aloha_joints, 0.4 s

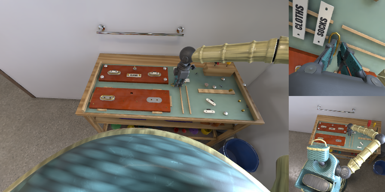R joints 102 32 59 104 94 64 -36, 713 -83 46, 0 0 -100, -97 -25 0, 15. Torso joints 664. Base. Camera 120 16 701, 55 13 -82, 22 -97 0
[1.781, 0.560, 1.025, 1.824, 1.646, 1.111, -0.623, 0.13, 0.664, 0.000, 0.000, 0.000]

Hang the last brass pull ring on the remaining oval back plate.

[1.777, 0.558, 1.023, 1.822, 1.642, 1.106, -0.621, 0.13, 0.664, 0.000, 0.000, 0.000]
